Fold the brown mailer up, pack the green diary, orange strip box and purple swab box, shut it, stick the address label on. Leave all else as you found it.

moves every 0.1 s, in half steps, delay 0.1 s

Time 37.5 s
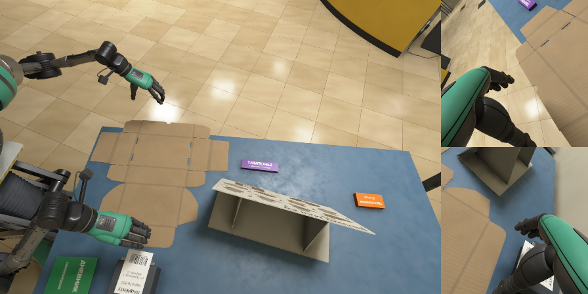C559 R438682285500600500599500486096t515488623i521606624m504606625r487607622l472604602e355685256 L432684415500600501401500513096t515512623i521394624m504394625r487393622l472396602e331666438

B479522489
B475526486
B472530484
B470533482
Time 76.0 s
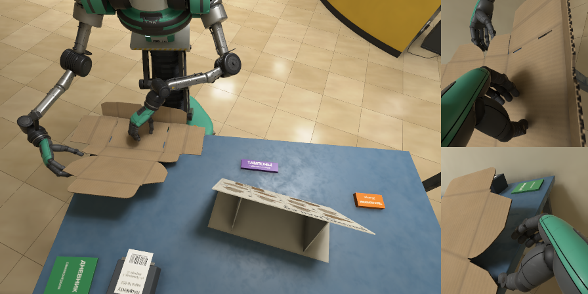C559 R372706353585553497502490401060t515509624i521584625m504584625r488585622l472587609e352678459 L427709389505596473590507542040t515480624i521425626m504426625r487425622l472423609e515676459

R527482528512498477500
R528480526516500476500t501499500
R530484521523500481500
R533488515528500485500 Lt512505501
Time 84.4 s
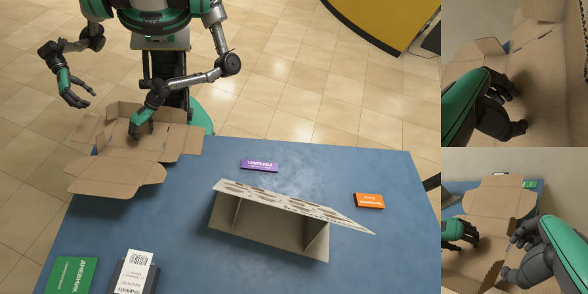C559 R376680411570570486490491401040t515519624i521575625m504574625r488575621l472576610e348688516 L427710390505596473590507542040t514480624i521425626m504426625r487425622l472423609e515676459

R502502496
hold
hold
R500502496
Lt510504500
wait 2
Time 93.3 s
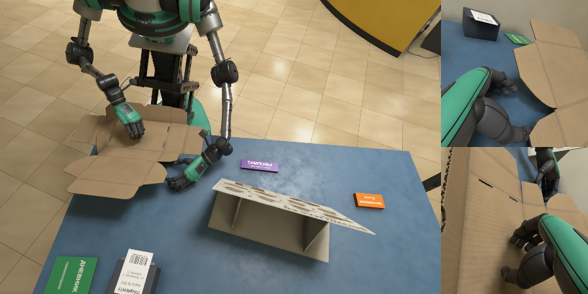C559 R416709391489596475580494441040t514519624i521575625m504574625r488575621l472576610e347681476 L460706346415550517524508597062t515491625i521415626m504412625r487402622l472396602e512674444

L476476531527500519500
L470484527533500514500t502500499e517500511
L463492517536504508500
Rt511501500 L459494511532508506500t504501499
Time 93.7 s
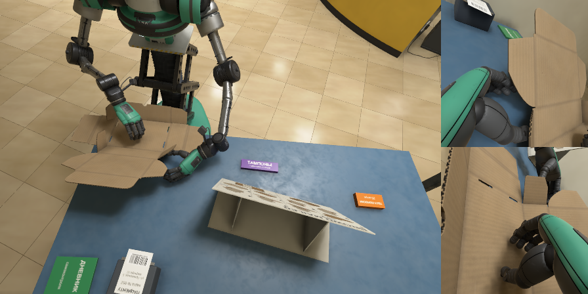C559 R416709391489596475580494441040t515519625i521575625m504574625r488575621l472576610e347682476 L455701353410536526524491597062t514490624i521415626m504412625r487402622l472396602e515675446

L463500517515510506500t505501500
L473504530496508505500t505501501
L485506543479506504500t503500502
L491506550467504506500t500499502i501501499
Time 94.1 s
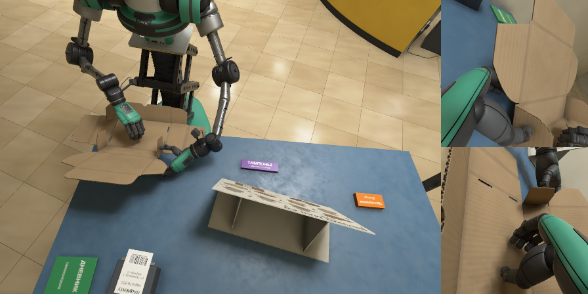C559 R416709391489596475580494441040t515519624i521575625m504574625r488575621l472576610e347682476 L448701358411530534531486594063t518492624i521415626m504412625r487402622l472396602e514677449

L492510546463506507500t496498501
L489514537464510505500t492498500i501502499
L487512527464512505500t491498499i500501500
L484510524464514503500t492499498
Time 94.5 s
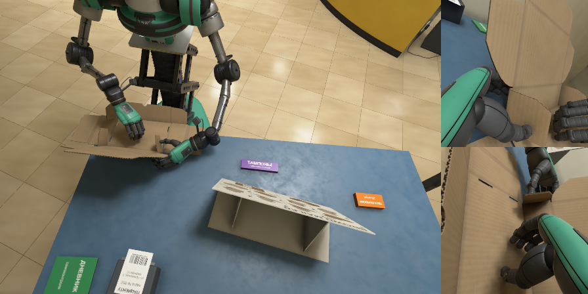C559 R416709391489596475580494441040t515519624i521575625m504574625r488575621l472576610e347682476 L446703367412536530537512592060t513490625i522417625m504412625r487402622l472396602e514683457

L485508522467514497500t496499499i499499501
L485504520466514493500t501500500
L488500519468516489500
L488500519468516487500
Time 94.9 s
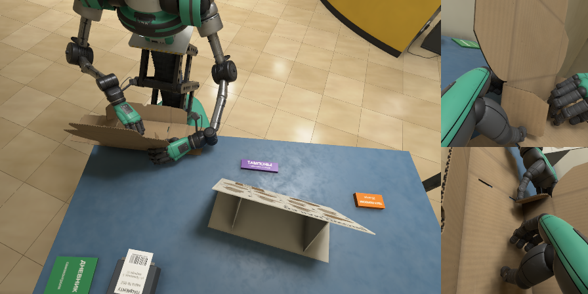C559 R416709391489596475580494441040t515519624i521575625m504574625r488575621l472576610e347682476 L444704372416545529546534582061t509489624i521415626m504412625r487402622l472396602e512684458

L490500515476512490500
L489504511486508492500
Rt511503500 L490510504
L493512501497502497500
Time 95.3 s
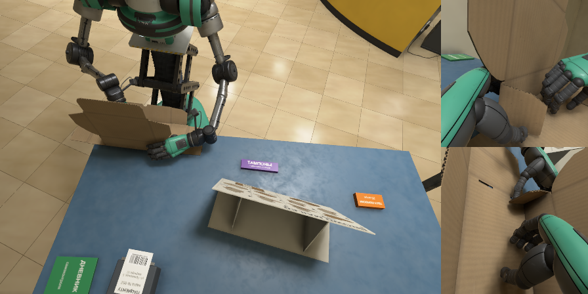C559 R416709391488596475580494441041t515518624i521575625m504574625r488575621l472576610e347682476 L443705375420554527554542573062t510490624i520414626m504412625r487402622l472396602e512684458

L495516502499502497500t505500500i501502500
L495520502t506501500i502503499
L495526502t507502500i502505499
L496526500i501507499
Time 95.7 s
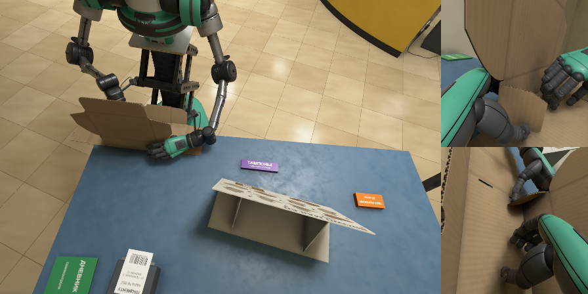C559 R416710391488596475580494441040t515519624i521575625m504574625r488575621l472576610e347682476 L443707375421555527555543572059t518487624i522414625m504412625r487402622l472396602e511685458

L497522503t498503500i500508500
Lt491503501i499510501
hold
Rt511503501
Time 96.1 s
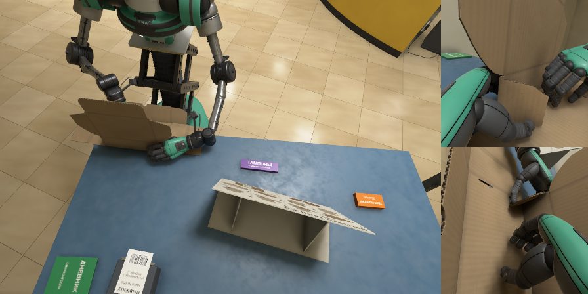C559 R416710391489596475580494441040t515519624i521575625m504574625r488575621l472576610e347682476 L443708374421555527554543572057t523485624i522415625m504412625r487402622l472396602e511685458

L497516503
Re505510515
R502522501e526526526
Re551542538
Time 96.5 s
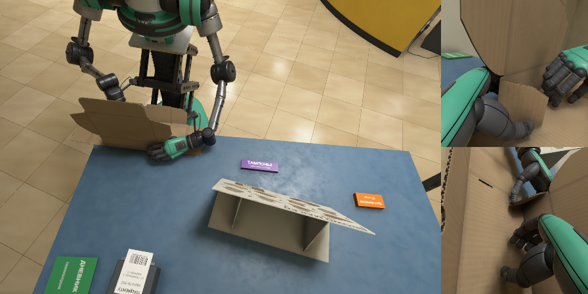C559 R416709391489596475580494441040t515520625i521575625m504574625r488575621l472576610e349683478 L443708374421555527554542572057t523485625i521415626m504412625r487402622l472396602e511684458

Re566546544
Rt511503499e573542544
R500522500e579536545
R500520500e584530543
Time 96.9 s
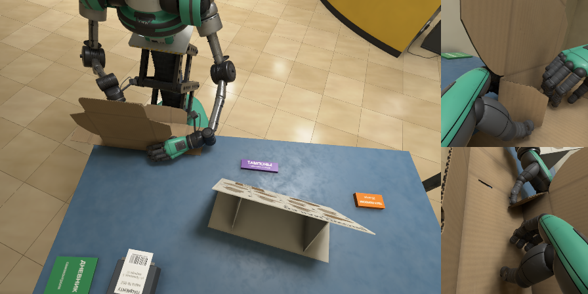C559 R416710391489596475580494441040t515519625i521575625m504574625r488575621l472576610e364691485 L443708374421555527554542572057t523485625i521415626m504412625r487402622l472396602e511684458

Re579522539
R501520503t510503500
hold
hold
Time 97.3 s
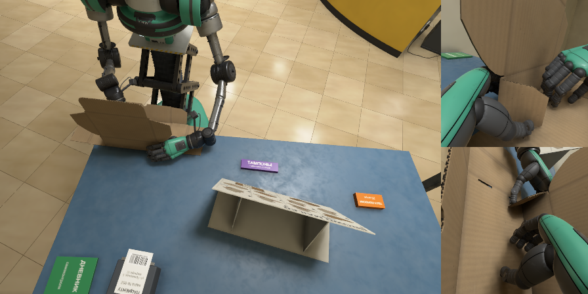C559 R416710391489596475580494441040t515519624i521575625m504574625r488575621l472576610e374693488 L443708374421555528554542572057t523485625i521415626m504412625r487402622l472396602e511684458

Rt510504500
Rt509503500e456496497
Re419486482
Re408476476
Rt509504500e415470476
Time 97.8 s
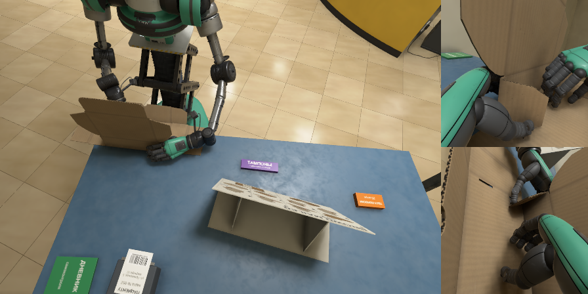C559 R416710391488596475580494441040t515519624i521575625m504574625r488575621l472576610e361690483 L443708374421555527554542572057t523485625i521415626m504412625r487402622l472396602e511685458

Re420462474
Re425456472
R499520502e431452472
Re438450471
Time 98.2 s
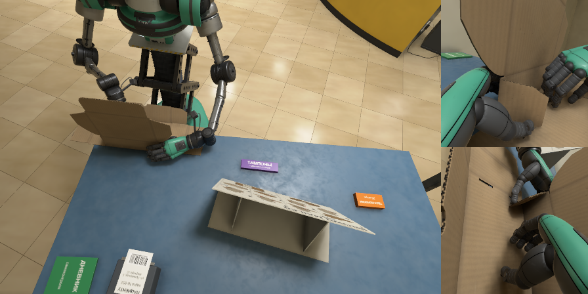C559 R416710391488596475580494441040t515519624i521575625m504574625r488575621l472576610e346680476 L443708374421555527554542572057t523485625i521415626m504412625r487402622l472396602e511684458

R499522502e446446469
Re454442470
Re460440471
Re466440471
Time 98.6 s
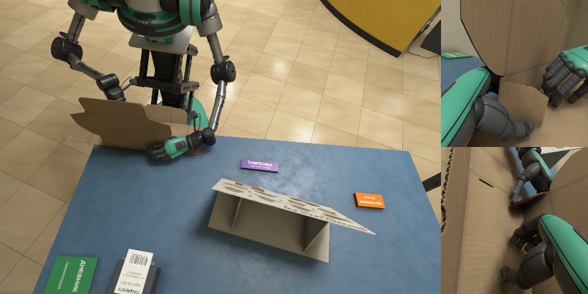C559 R416709391488596474580494441040t515519624i521575625m504574625r488575621l472576610e336667468 L443708374421555527554542572057t523485625i521415626m504412625r487402622l472396602e511684458

R499498502t509497501i500506500m500507500r500506500l500507500e473446476
R497454501t509490501i500511500m500512500r500512500l500512500e479456483
R496412498502500494500t506480500i500516500m500516500r500516500l500515498
R491396501503502493500t495480499i500517500m500517500r500517500l500514496
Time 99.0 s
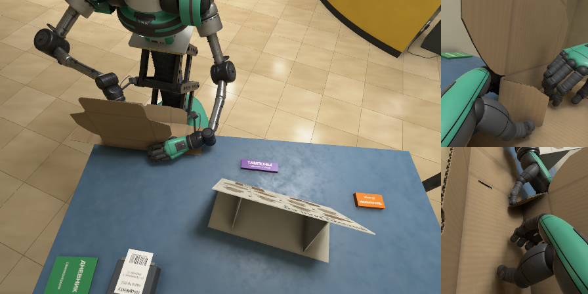C559 R416703391489596475580494441055t523513625i521583625m504583625r487584621l472587610e331657463 L443709374421555528555542572056t524486625i521416626m504412625r487402622l472396602e511685458

R474412505509508484500t492484499i500513500m500514500r500513500l500510496
R453434509516514472500
R435452512522516461500i500503500r500503500
R422466516524518456500t499500500
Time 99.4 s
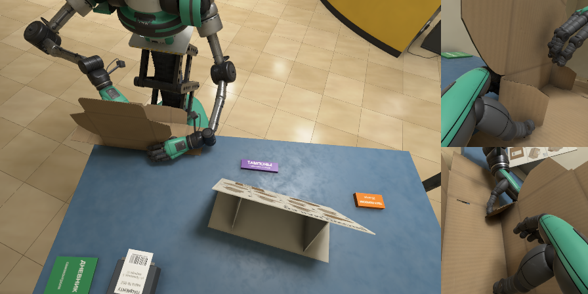C559 R410686393503599483574487435090t516494624i521599625m504599625r487599621l472599605e322652470 L443709374421555528555542572056t524486625i521416626m504412625r487402622l472396602e511685458

R416478522521516454500
R413486529514512454500
R409498539507508455500
R406508546499504459500
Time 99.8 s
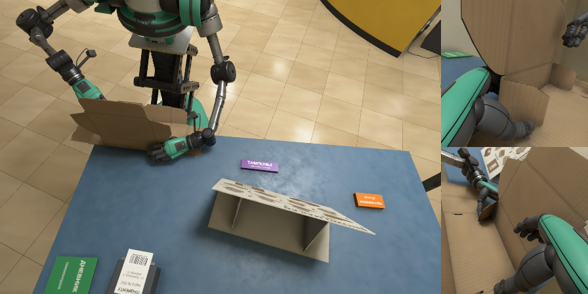C559 R393681399534594493561473425090t515494624i521599625m504600625r487600621l472599605e310649490 L443709374421555528555542572056t524486625i521416626m504412625r487402622l472396602e511685458

R407520549492502460500
R411532550488500465500
R414546552487498469500
R423560553483496472500e501500561
